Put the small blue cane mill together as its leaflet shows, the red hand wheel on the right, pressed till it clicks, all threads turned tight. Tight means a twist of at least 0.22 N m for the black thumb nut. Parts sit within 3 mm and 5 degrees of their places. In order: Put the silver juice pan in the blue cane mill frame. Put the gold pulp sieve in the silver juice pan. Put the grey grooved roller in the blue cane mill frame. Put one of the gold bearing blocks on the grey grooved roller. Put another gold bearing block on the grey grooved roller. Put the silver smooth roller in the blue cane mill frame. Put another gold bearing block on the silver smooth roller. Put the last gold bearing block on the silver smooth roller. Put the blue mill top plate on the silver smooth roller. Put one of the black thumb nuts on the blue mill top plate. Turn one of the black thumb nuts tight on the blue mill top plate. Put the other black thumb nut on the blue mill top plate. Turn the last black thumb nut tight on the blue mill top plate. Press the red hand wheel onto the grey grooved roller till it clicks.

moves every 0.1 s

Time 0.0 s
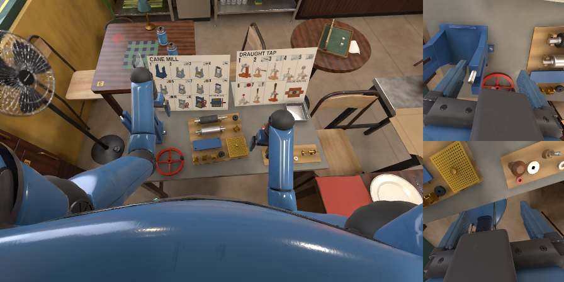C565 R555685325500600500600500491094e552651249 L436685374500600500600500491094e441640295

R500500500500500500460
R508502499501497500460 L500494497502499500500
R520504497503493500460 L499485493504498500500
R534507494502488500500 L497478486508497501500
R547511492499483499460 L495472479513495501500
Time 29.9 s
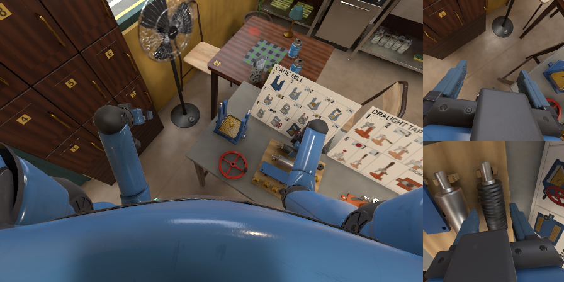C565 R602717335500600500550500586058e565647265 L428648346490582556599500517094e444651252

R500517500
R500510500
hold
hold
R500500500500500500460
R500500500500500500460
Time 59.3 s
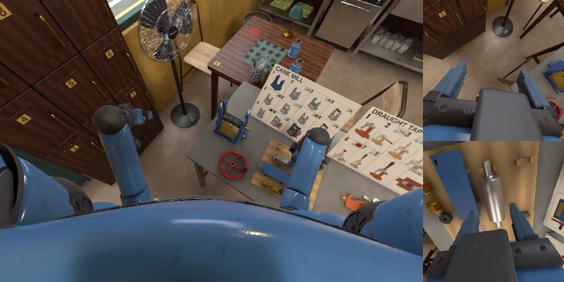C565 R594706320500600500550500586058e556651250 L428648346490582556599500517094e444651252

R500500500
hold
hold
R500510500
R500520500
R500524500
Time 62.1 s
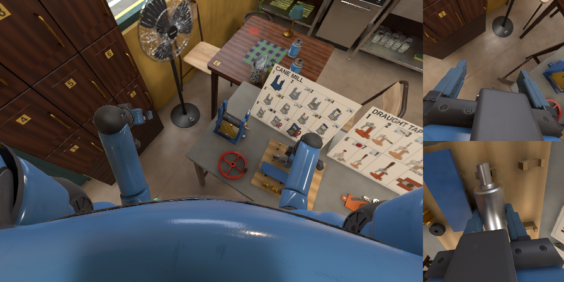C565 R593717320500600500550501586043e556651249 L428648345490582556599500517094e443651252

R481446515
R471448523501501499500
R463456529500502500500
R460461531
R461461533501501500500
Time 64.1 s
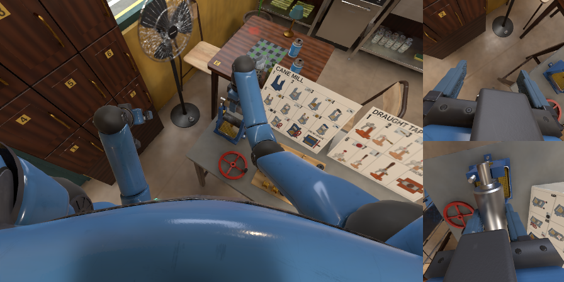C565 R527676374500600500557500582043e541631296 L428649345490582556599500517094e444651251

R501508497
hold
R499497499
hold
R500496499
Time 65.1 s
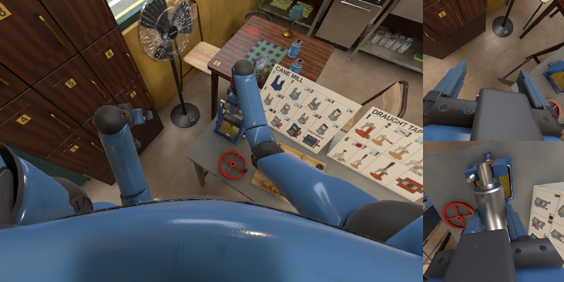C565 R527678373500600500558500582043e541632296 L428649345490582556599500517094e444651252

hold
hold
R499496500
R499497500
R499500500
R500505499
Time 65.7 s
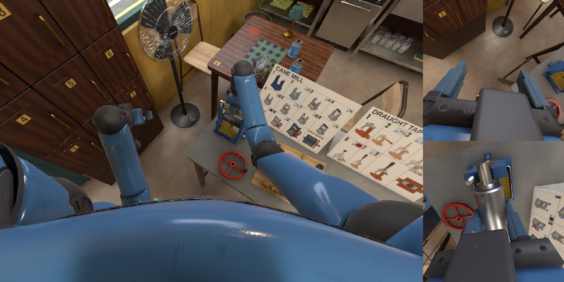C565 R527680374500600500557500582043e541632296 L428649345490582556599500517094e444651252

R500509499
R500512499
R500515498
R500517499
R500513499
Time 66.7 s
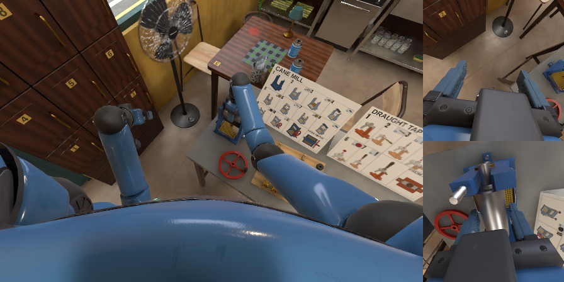C565 R527693374500600500557499582056e542633296 L428648346490582556599500517094e444651252

hold
hold
hold
hold
hold
R500500501
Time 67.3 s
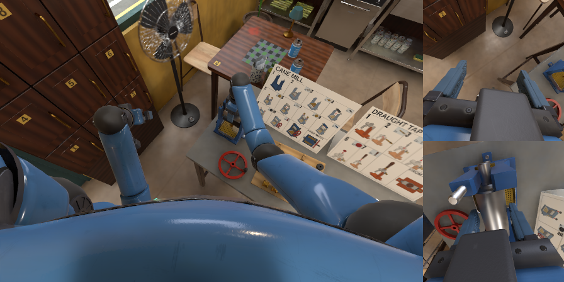C565 R527693374500600500558500582056e542633295 L428648346490582556599500517094e444651252

hold
R500500501
hold
hold
R500486499
R500471499
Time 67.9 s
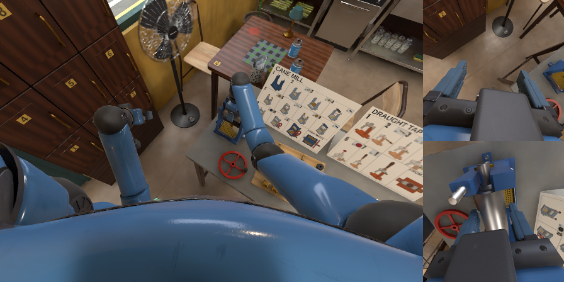C565 R527691374500600500558500582056e542633296 L428648346490582556599500517094e444651252

R500457499500501500500
R502449496501502500479
R508459484505508501500
R513475471509516503500
R518493461508521503500
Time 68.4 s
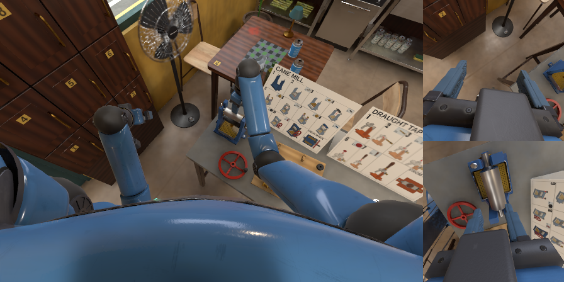C565 R530669367499600509568494573035e544638288 L428649346490582556599500517094e444651252

R522512454503524502500
R524526451499526501500
R524531450498527501500
R523531451499527501500
R523530451501526501500
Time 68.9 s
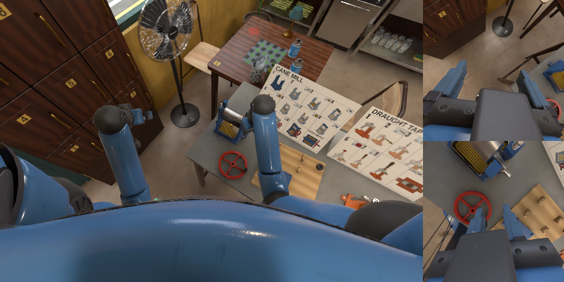C565 R541680344501599511593495537035e550649259 L428648346490582556599500517094e444651252

R524530450503526501500
R523529450504526501500
R523529450504526501500
R524530450504526501500
R523529452504526500500
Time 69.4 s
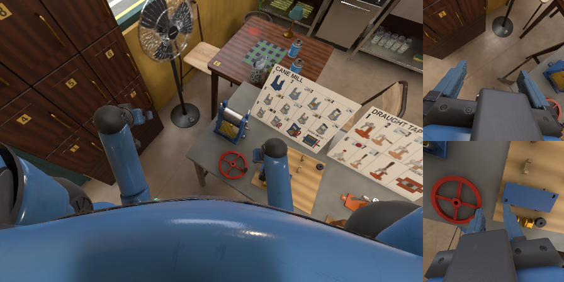C565 R555698313506598517598497482035e552650224 L428648346490582556599500517094e444651252

R521527455504524500500
R518522462504520501500
R513515473503514500500
R508509484501508500500
R503504494500503500500
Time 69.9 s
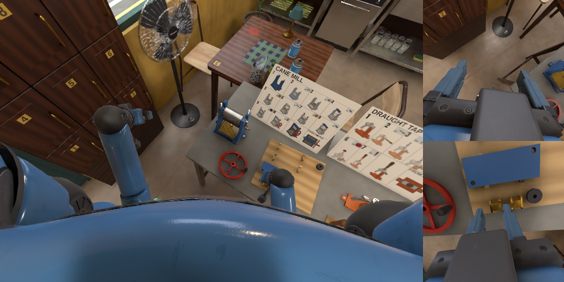C565 R563709295511597520587500450035e547643205 L428648346490582556599500517094e444651252

hold
hold
R500500500
hold
R500501499
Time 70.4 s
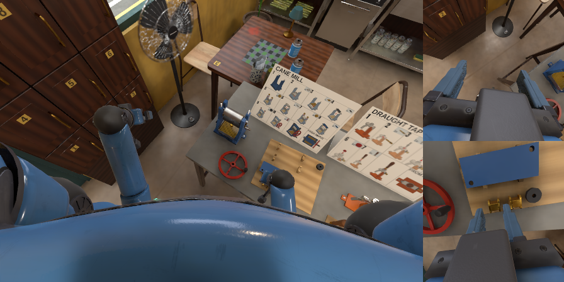C565 R563709295511597520587500450035e547643204 L428648346490582556599500517094e444651252

R500507500500501500500
R500514500
R500518500
R500518500
R500516500
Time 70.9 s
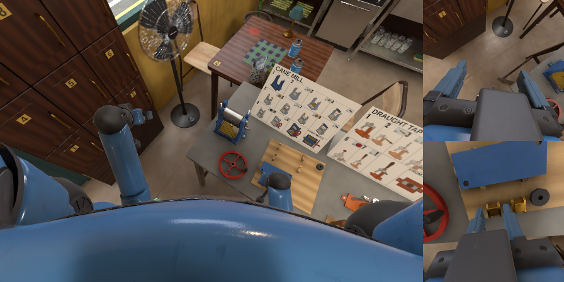C565 R563718295511597520586500449035e548644205 L428648346490582556599500517094e444651252

R500513500
R500507500
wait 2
R500499499500500500465
hold
R500500500
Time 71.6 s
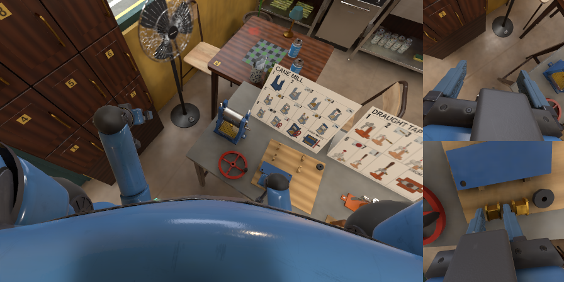C565 R563720294511597520586500449035e548644206 L428648346490582556599500517094e444651252

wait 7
R500500501
hold
hold
hold
R499487503
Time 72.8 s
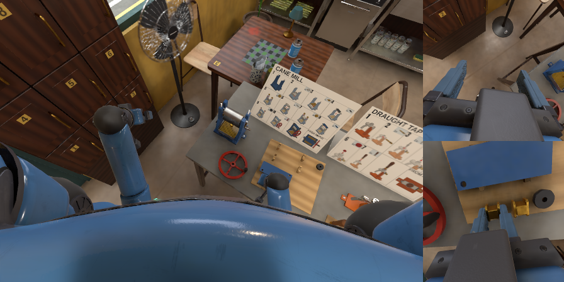C565 R563720295511597519586500449025e548644206 L428648346490582556599500517094e444651252

R496474507
R488468520500501500500
R480466534
R476466543500501500500
R474468546
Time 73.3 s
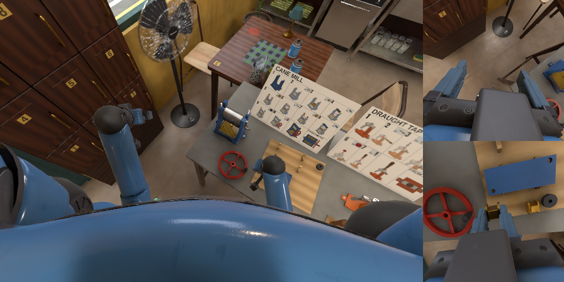C565 R555704309512597520585500448025e553648218 L428648346490582556599500517094e444651252

R473469548500501500500
R473469547500501500500
R472468546500501501500
R472467546500502501500
R473468546
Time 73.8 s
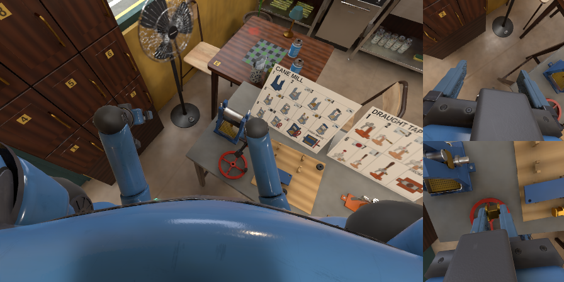C565 R541686335512597519584500446025e550651249 L428648346490582556599500517094e444651252

R474468546500501500500
R474468546
R473468546500501500500
R473468546
R473468546501501500500
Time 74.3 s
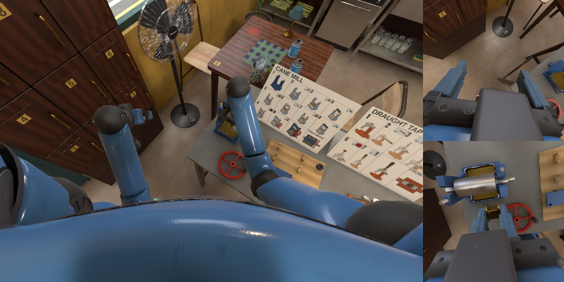C565 R526669361513598518583499444025e540642280 L428648346490582556599500517094e444651252

R473468546
R475472544501501501500
R480497535
R485523525
R493532512501500500500
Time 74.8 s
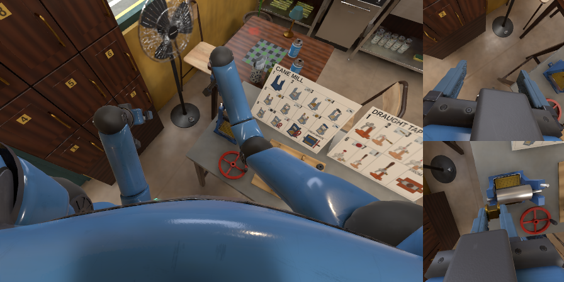C565 R514664383513598518582500443025e532627299 L428649346490582556599500517094e444651252

R499529502
R501522498
R501515498
R500507499
R500502500
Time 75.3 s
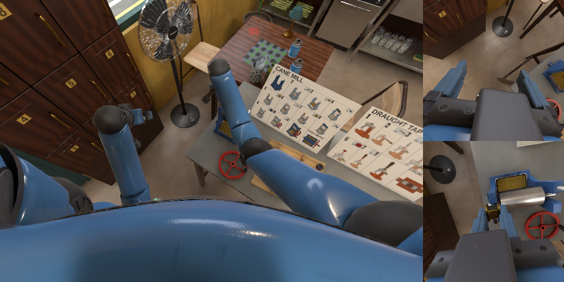C565 R514674384513597519582500443025e532629298 L428648346490582556599500517094e444651252

hold
hold
R500500498
R500502498
R500505498
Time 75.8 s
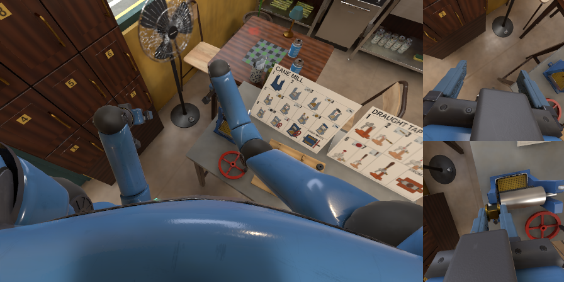C565 R514675383513597519582500443025e532629298 L428648346490582556599500517094e444651252

R500509499
R500514500
R500515500
R500514499
R500511499
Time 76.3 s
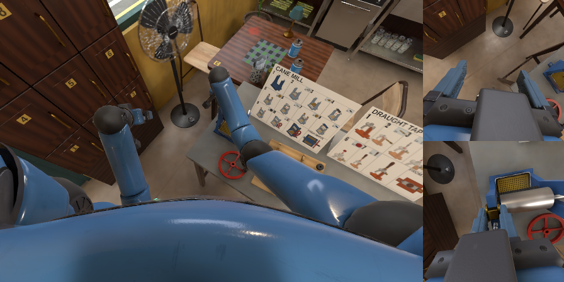C565 R514683383513597519582500443025e532630297 L428648346490582556599500517094e444651252

R500506499
hold
hold
R500499500499500500500
R500500500499500500510
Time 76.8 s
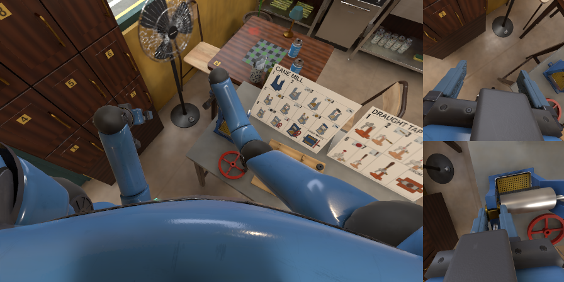C565 R514684383513597518582500443025e532630297 L428648346490582556599500517094e444651252

R500500500500500500509
hold
hold
hold
hold
R500493500
